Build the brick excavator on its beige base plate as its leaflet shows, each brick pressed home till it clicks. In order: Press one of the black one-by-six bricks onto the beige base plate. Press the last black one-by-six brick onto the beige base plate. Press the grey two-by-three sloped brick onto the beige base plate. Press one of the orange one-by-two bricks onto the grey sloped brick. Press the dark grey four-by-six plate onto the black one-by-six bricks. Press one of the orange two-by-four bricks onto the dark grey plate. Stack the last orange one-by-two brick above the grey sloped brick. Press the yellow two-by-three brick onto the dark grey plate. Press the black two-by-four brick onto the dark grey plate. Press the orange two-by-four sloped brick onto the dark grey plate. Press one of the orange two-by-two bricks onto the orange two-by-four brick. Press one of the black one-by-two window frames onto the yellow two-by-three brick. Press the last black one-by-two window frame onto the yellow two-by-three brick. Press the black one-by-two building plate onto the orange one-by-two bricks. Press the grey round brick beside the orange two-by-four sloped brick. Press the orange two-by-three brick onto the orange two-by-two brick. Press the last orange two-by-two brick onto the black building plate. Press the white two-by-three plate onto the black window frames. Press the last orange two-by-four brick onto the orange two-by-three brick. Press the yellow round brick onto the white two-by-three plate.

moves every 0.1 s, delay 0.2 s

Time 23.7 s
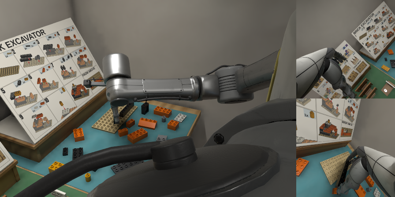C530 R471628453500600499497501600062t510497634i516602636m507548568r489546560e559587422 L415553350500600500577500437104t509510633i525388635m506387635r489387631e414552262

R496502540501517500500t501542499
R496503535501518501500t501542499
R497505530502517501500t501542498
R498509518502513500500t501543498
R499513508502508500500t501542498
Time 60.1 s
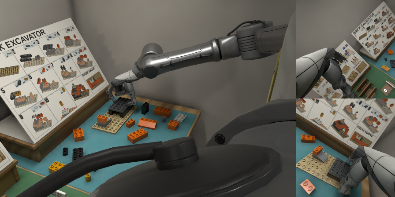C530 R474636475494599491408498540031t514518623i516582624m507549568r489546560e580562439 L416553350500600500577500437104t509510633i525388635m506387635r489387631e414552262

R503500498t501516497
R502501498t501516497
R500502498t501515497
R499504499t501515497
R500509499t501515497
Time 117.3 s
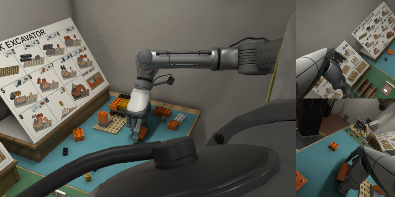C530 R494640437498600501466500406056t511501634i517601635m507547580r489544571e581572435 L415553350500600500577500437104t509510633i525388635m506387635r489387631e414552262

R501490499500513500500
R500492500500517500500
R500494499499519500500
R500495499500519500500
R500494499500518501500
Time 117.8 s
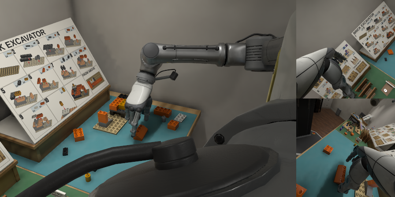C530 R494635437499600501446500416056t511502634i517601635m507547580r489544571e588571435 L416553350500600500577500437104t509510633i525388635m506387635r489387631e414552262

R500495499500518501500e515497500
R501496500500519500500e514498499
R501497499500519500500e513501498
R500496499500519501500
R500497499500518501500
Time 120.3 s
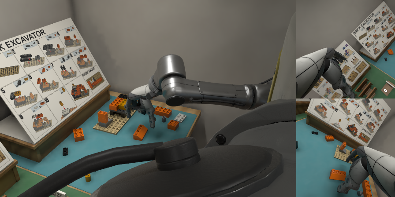C530 R493630437500600500427500568056t511502634i517601635m507547580r489544571e598599414 L415553350500600500577500437104t509510633i525388635m506387635r489387631e414552262

R499500499501518499500
R499500499501518499500
R500500499500518499500
R500500499500518499500
R500500499500518499500
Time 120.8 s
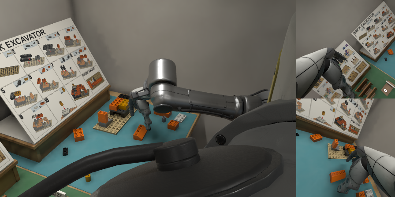C530 R493630437500600500455500589056t511502634i517601635m507547580r489544571e589605408 L415553350500600500577500437104t509510633i525388635m506387635r489387631e414552262

R500501499500519499500
R500500499501519499500
R499500499501518499500e478503493
R499501500500518500500
R500501500500518500500
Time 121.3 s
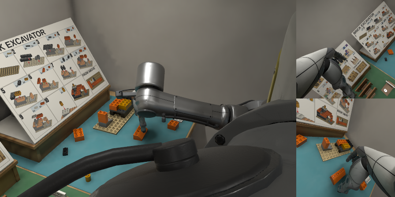C530 R493630437500600500488500599056t511502634i517601635m507547580r489544571e578609403 L415553350500600500577500437104t509510633i525388635m506387635r489387631e414552262

R500501499500518499500
R500501499500517499500
R500501499500511499500
hold
hold
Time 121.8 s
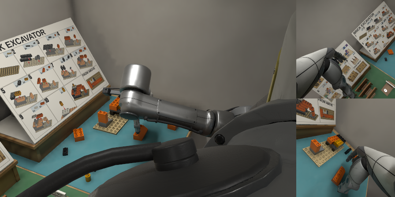C530 R492631438500600500521500598056t511502634i517601635m507547580r489544571e568611398 L415553350500600500577500437104t509510633i525388635m506387635r489387631e414552262

hold
hold
R501499500
R501499501
hold
R501500500
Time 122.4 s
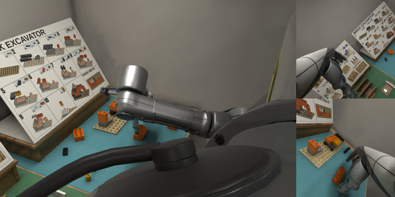C530 R492631438501600500522500598056t511502634i517601635m507547580r489544571e568611398 L415553350500600500577500437104t509510633i525388635m506387635r489387631e414552262

hold
hold
R500499500500505501500e485509478
R501501500500510501500e476514465
R501504498501509500500
R501504498501505499500
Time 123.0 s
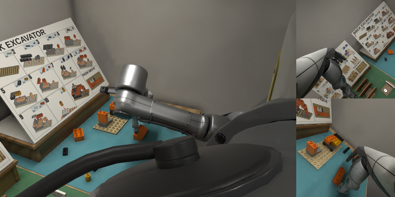C530 R492632438499600499529501596056t511502634i517601635m507547580r489544571e563614390 L415553350500600500577500437104t509510633i525388635m506387635r489387631e414552262

R501504500
R501503501500501500500
R501502500
hold
hold
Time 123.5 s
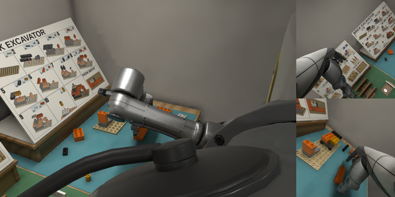C530 R492634438500600500533500594056t511502634i517601635m507547580r489544571e562615388 L415553350500600500577500437104t509510633i525388635m506387635r489387631e414552262

hold
R502505499500499500500i500498500
R502511499500498500500t501503500i500495500
R502512499
R502510499t501503500i500495500
R501508499t501503500i500495500
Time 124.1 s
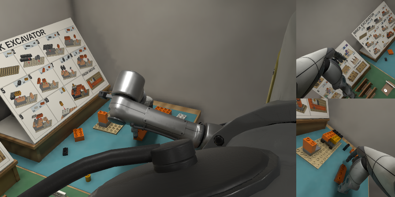C530 R493637438501600500532500595053t511503634i517598635m507547580r489544571e563616387 L415553350500600500577500437104t509510633i525388635m506387635r489387631e414552262

R501505500t501504500i500495500
Ri500495500
Rt501504500i500495500
Rt501504500i500495500
Ri500495500
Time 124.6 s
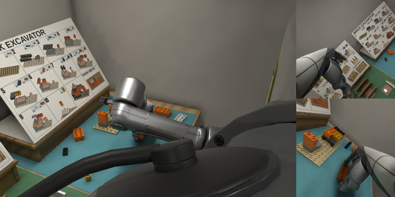C530 R493640437500600500532500595044t512508634i517590635m507547580r489544571e564616386 L415553350500600500577500437104t509510633i525388635m506387635r489387631e414552262

Rt500499500i499500500
Rt501513499i501486498m500500499r500500499
Rt502528496i503472494m500500497r500500497
Rt503540492i504463490m500500496
Rt503539492r500500497
R501493500500499501500t503540491i504462489m500500497r500500497
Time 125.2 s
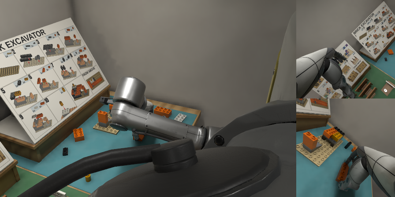C530 R493640438500600500532500595038t512511634i517585635m507547578r489544569e564616386 L415553350500600500577500437104t509510633i525388635m506387635r489387631e414552262

R500487500500498501500t503540491m500500497r500500497
R500483502500495500500t503540491m500500497r500500497
R499481504500491500500t503540491m500500497r500501497
R497481509500486500500t503540491m500500497r500501497
R496481513500484500500t503540490m500500497r500501497
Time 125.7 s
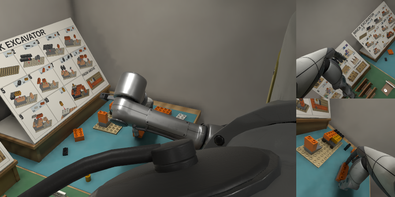C530 R492635438500600500526500596038t512512634i516585635m507547573r489544564e565615389 L415553350500600500577500437104t509510633i525388635m506387635r489387631e414552262

R495484516500483500500t503540490m500500497
R495486518500482501500t503540491m500501498r500501498
R494488519500482501500t503539491m500501498r499502499
R494489519500483501500t503539491m500501499
R494491520500483501500t503539491
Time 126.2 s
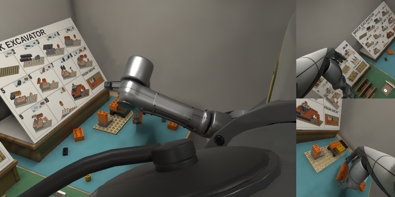C530 R489627446500600500495500600038t512512634i516585635m507548569r489546560e569611399 L415553350500600500577500437104t509510633i525388635m506387635r489387631e414552262

R493493521500482501500t502539491
R493494521500482501500t502539491e510486521
R493494521500483501500t502539491
R494495521500483501500t502539491
R494496521500482501500t502539491
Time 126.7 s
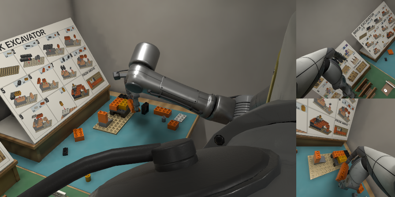C530 R485623457501600500464501593038t512512634i516585635m507548568r488547560e574604409 L415553350500600500577500437104t509510633i525388635m506387635r489387631e414552262

R493497521500482501500t502539491
R493497521499483501500t502539491
R493498520499483501500t502539491
R493498519500482502500t502539491
R494499519500482502500t502539491
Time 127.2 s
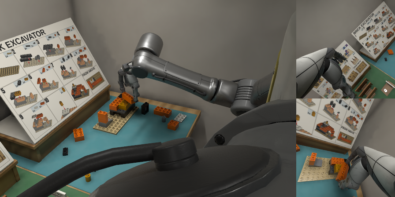C530 R481622469501600499436502576038t512512634i516585635m507548568r488547560e576596418 L415553350500600500577500437104t509510633i525388635m506387635r489387631e414552262

R495500518500483501500t502539491
R495501516500483501500t502539491
R495501514500483501500t502539491
R497501510500485501500t502539491
R498502506500489501500t502539491
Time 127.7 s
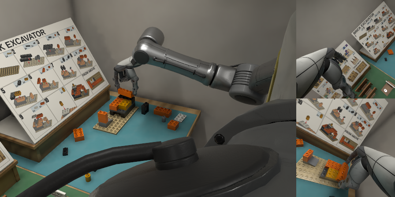C530 R478622479500600499414501551038t512512634i516585635m507548568r488547560e575587425 L415553350500600500577500437104t509510633i525388635m506387635r489387631e414552262

R500506502500494500500t502539491
R501508500t501539491
R501505499t501539491
R501501499t501539491
Rt501539491
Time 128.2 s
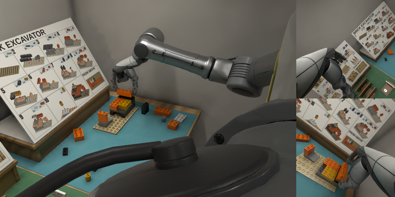C530 R477625481501600498408501539038t512512634i516585635m507548568r488547560e574585426 L416553350500600500577500437104t509510633i525388635m506387635r489387631e414552262

Rt501539491
Rt501539491
Rt501539491
Rt501539491
R500498498t501539491
Rt501539491
Rt501539491
Rt501539491
Rt501539491
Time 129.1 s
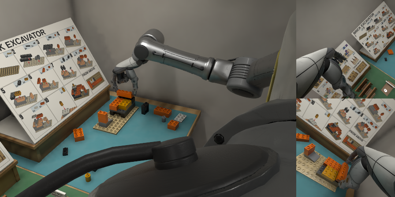C530 R477625481500600498408501539038t512512634i516585635m507548568r488547560e574586426 L415553350500600500577500437104t509510633i525388635m506387635r489387631e414552262

Rt501539491
Rt501539491
Rt501539491
Rt500539491
Rt500539491
R501500499t500539491
R501501500t500539491
R501502500501500499500t500539491
R500502500t500539491
Rt500539491
R499500499t500539491
Rt500539490
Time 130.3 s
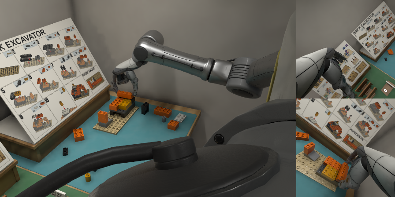C530 R477627482501600499408502539038t512512634i516585635m507548568r488547560e574586426 L415553350500600500577500437104t509510633i525388635m506387635r489387631e414552262

R502499500t500540490
R503499499t500540490
R502500498t500539491
R501500497t500539491i505461489
R499501498t500539491
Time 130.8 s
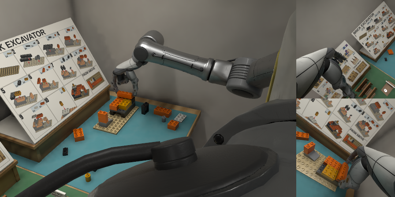C530 R477627482501600499408501539038t512512634i516585635m507548568r488547560e574586426 L415553350500600500577500437104t509510633i525388635m506387635r489387631e414552262

R499503499t499539491
R500506499t500539491
R500511499t499539491
R500516499t499539491
R501517499t500540491i502462489
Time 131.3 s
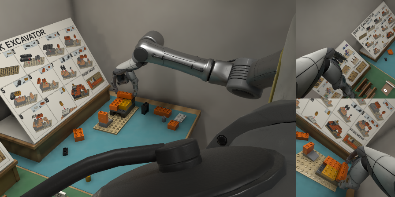C530 R477627482501600500408501540038t512512634i519584635m507548568r488547560e573586426 L416553349500600500577500437104t509510633i525388635m506387635r489387631e414552262

Rt503540491
Rt504540491
Rt504540491i504463489
Rt503541491
R502512499t502523497i502479496
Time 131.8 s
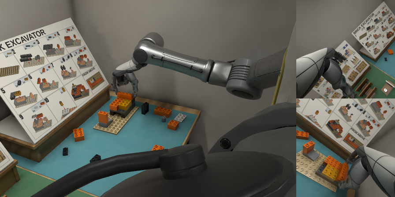C530 R477628482501600500408501539039t512511634i517583635m507548568r488547560e573586426 L416553349500600500577500437104t509510633i525388635m506387635r489387631e415552262

R502507499t500502500i499498500
R502503499t500499500i499500500
R502499499i500501500
R501492499
R502487498t500501500i500501500
R501485498t499497500i500504500
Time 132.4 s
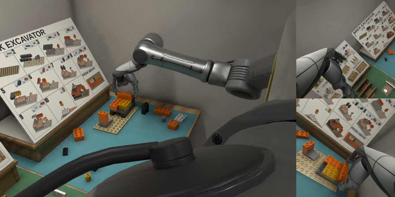C530 R477628482502600499408502539043t512508634i517586635m507548568r488547560e573586426 L415554350500600500577500437104t509510633i525388635m506387635r489387631e414552262

R501484499t499494500i500510500m500499505r500498505
R500486499t500496500m500498508r501497507
R500492499t500500501i500505500m500499509r501497507
R500497499t500502500m500500507r500499506
hold
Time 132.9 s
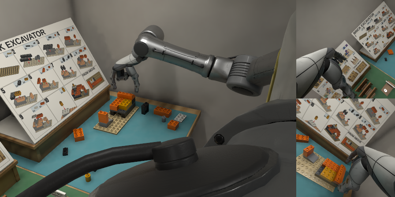C530 R477622481501600499408501539051t511504634i517596635m507546575r489544567e574584427 L415553350500600500577500437104t509510633i525388635m506387635r489387631e414552262

Rm500500502r500500503
R503497498t500501500i499496500m500500501
R507494494500501501500t501504500i500494500m500500501
R514492489t501508500i500494500
R522494484500501500500t502510500i500494500
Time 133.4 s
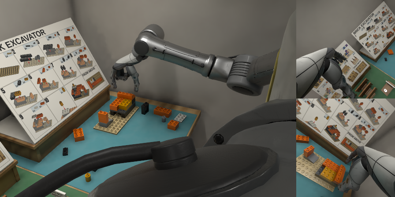C530 R479620480500600499408501540045t512508634i516591635m507547580r489544571e576585427 L415553350500600500577500437104t509510633i525388635m506387635r489387631e414552262

R530497479500502500500t501504500i500494500
R536499474500502500500t501503500
R539501472500502500500
R540502472499502500500
R540504471499502499500t500501500
